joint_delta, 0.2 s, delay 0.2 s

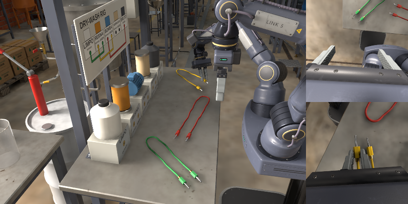R joints 34 39 -11 75 1 80 -162, 385 -464 901, -24 40 -88, 86 51 0, 16. L joints 7 -9 10 83 -19 106 -2, 308 322 1260, 0 0 -100, 0 -100 0, 110. Torso joints 530. Base. Camera 329 1026 1623, 22 -83 -51, -97 -23 -5

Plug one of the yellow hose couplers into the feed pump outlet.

R498498500497506507511484 B500500500
